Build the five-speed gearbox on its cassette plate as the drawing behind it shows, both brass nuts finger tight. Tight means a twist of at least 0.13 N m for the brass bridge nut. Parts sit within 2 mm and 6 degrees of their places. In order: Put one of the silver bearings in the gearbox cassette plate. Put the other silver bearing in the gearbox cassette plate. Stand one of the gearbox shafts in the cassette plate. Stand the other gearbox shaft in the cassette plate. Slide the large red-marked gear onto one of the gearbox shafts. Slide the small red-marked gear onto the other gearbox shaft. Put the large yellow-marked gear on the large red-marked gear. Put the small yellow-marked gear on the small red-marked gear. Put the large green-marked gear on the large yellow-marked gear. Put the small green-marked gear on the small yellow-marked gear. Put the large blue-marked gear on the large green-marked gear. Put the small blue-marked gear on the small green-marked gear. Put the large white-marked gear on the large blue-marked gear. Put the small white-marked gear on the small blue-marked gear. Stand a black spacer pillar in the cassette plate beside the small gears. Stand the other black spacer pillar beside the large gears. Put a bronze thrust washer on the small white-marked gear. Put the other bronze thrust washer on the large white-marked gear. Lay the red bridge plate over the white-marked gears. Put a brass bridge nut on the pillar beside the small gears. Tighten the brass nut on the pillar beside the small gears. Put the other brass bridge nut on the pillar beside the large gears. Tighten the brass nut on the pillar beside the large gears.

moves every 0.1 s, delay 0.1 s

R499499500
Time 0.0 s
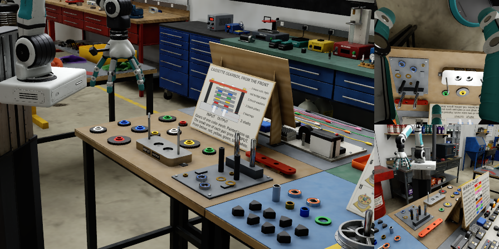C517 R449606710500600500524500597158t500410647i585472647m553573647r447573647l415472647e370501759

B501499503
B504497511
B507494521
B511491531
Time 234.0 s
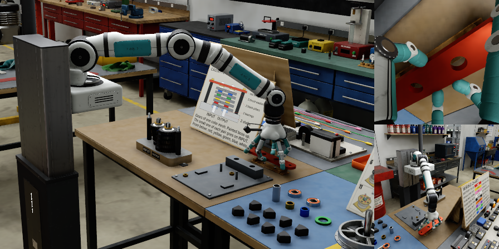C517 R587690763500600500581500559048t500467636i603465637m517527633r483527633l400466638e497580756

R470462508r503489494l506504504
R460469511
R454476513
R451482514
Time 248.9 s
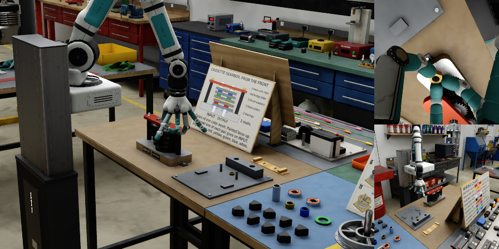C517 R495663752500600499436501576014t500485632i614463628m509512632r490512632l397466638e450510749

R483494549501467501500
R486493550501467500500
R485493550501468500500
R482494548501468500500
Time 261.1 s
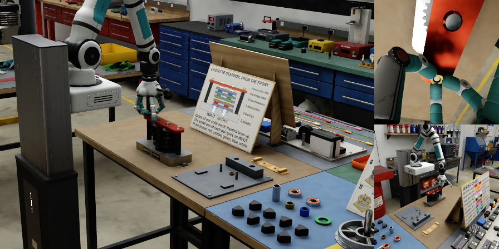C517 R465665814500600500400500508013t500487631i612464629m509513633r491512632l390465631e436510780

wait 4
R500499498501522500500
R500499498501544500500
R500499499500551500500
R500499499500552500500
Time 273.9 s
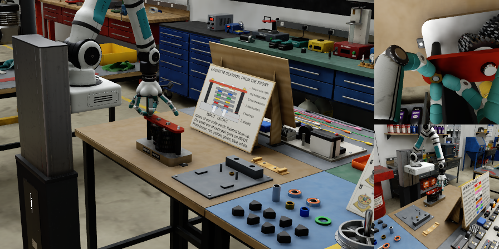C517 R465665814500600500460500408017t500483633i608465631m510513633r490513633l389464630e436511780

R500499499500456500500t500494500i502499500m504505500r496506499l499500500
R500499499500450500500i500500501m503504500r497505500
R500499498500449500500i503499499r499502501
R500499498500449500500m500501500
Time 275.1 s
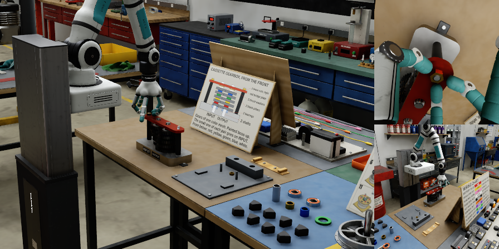C517 R465665814500600500597500523029t500477633i613464629m513518632r486518633l387463629e436510780

R500499499500449500500
R500499498500449500500
R500499498500449500500
R500499499500449500500
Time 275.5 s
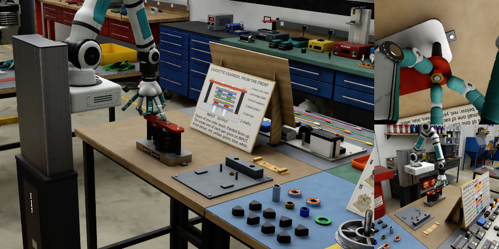C517 R465665814500600500553500585029t500477633i613464629m513518632r486518633l387463629e436510780

R500500499500449500500
R500500498500449500500
R500499498500449500500
R500499498500449500500
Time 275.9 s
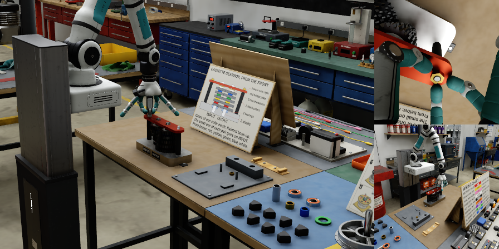C517 R465665814500600500478500598029t500477633i613464629m513518632r486518633l387463629e436511780

R500499499500449500500
R500499499500449500500
R500499499500449500500
R500499498500449500500
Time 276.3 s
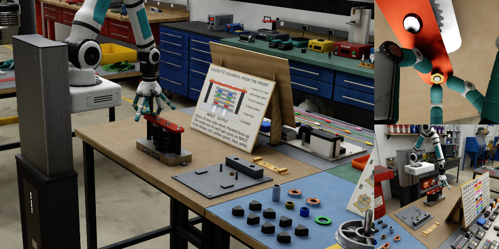C517 R465665814500600500416500554029t500477633i613464629m513518632r486518633l387463629e436511780

R499499498501452500500
R499499498501470500500
R500499498500490500500
hold
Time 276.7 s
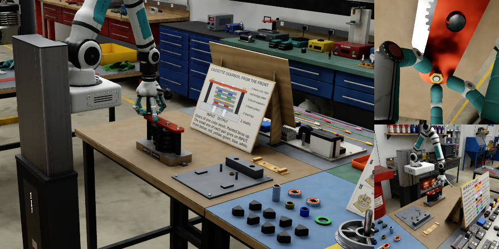C517 R465665814500600500400500501029t500477633i613464629m513518632r486518633l387463629e436510780

hold
R500499499500501500500t500502500m499499501r501498500
R500499499500502500500t500505500m497497501r503496500
R500500499500503500500t500505500m497496500r503496500
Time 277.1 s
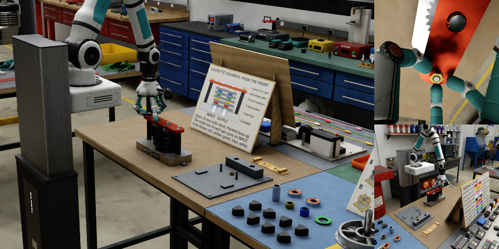C517 R465665814500600500400500502027t500478633i613464629m513517633r487517633l387463629e436510780

R500500498500503500500t500505500m497495500r503496500
R500499498501503500500t500505500m497495500r503496500
R500499498501503500500t500505500m497496500r503496500
R500499499t500503500m500500499r502498499
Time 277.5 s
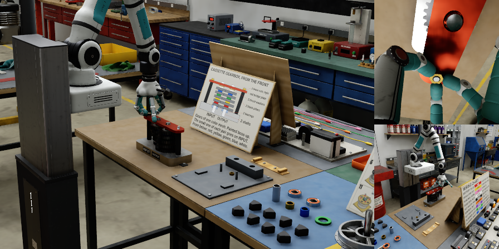C517 R465665814500600500400500507016t500485633i613464629m510513634r490513634l387463629e436511780

Rt500506494i498501502m495494494r505494494l503501502
Rt500513488i495501504m491488488r508489488l505501505
Rt500514487i494502505m491487488r508488488l506502505
Rt500512490i503499497m492489490r507490491l499499498
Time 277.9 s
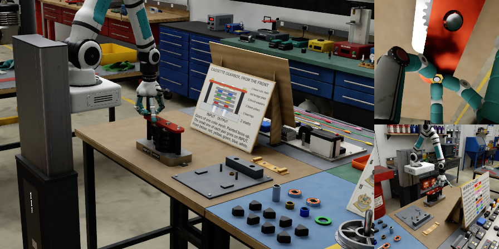C517 R465665814500600500400500508013t500486632i609464632m509513632r491512632l390464632e436511780

Ri503499496l497499496
Rl496499496
hold
hold
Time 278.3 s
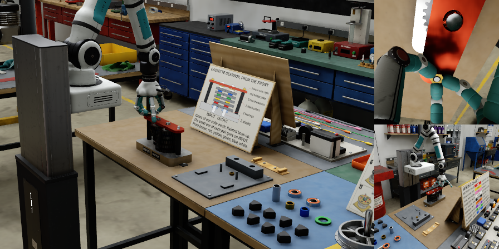C517 R465665814500600500400500508013t500486632i610464630m509513632r491512632l388464629e436511780

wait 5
R500499498500522500500
R500499498500544500500
R500499498500552500500
R500499498500552500500
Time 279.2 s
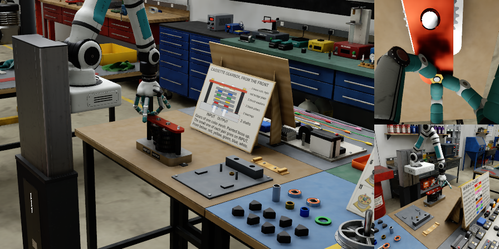C517 R465665814500600500412500548013t500486632i610464630m509513632r491512632l388464629e436511780

R500499499500552500500
R500499499500552500500
R500499499500552500500
R500499499500552500500
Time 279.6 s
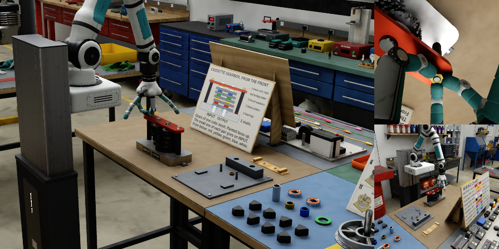C517 R465665814500600500473500596013t500486632i610464630m509512632r492512632l388464629e436511780

R500499499501552500500
R500499499501552500500
R500499499500553500500
R501499499500552500500
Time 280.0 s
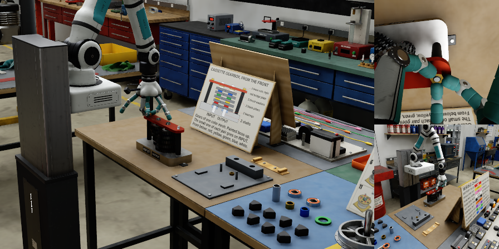C517 R465665814500600500549500587013t500486632i610464630m509512632r492512632l388464629e436511780

R501499499500552500500
R501499498500552500500
R501499498500552500500
R501499499500552499500
